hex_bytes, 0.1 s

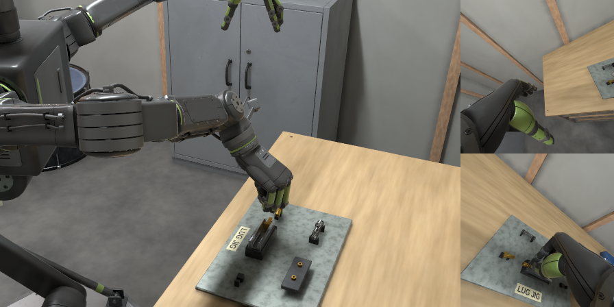R 87 661 912, -2 100 1, 89 2 -46, 0, tips 15 40 125, 17 51 126, 7 44 72, -10 40 63, -21 39 57. L 51 393 1237, 0 100 0, -100 0 3, 96, tips 15 12 123, 21 -106 124, 4 -106 125, -13 -107 122, -28 -104 102. Camera 737, 0 51 86, 100 -1 0

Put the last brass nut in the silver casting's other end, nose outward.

87B7E080E7FA800798F847FA7BD7FE7F68548058008018188018008117FD7FB812800800800800800800000800800800800800800800800800800800800800800800
